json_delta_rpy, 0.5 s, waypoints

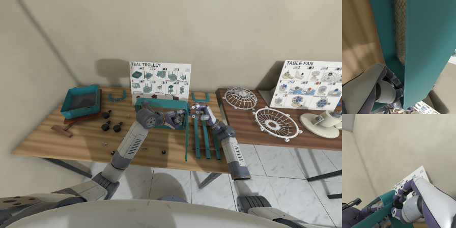R 554 -70 159, 4 100 0, 82 -3 58, 17, tips 15 27 125, 24 58 126, 6 60 126, -10 40 66, -21 39 59. L 540 -26 155, 52 -85 6, -11 0 99, 0, tips 16 -40 124, 17 -53 125, 6 -45 63, -10 -43 55, -22 -42 50. Base. Head 5 49. Camera 128 6 619, 65 5 -76, 8 -100 0

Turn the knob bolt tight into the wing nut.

{"right": {"position": {"x": -0.4, "y": 0.3, "z": -0.4}, "grip": 0.00, "thumb": {"thumb_x": 1.0, "thumb_y": 10.3, "thumb_z": -3.1}, "index": {"index_x": -1.6, "index_y": -3.2, "index_z": -2.0}, "middle": {"middle_x": 0.0, "middle_y": -3.0, "middle_z": -2.0}, "ring": {"ring_x": 0.0, "ring_y": 0.0, "ring_z": -4.8}, "little": {"little_x": 1.0, "little_y": 0.0, "little_z": -3.1}}, "left": {"position": {"x": 0.0, "y": -0.3, "z": 0.0}, "thumb": {"thumb_x": 3.0, "thumb_y": -15.7, "thumb_z": -6.1}, "index": {"index_x": 2.5, "index_y": 15.8, "index_z": -6.7}, "middle": {"middle_x": 0.0, "middle_y": 0.0, "middle_z": 0.1}, "ring": {"ring_x": -0.2, "ring_y": -0.2, "ring_z": 0.7}, "little": {"little_x": -0.2, "little_y": -0.2, "little_z": 0.0}}, "base": {"forward": 0.0, "left": -0.1, "turn_left": 0.0}, "head": {"pan": 0.1, "tilt": 0.0}}
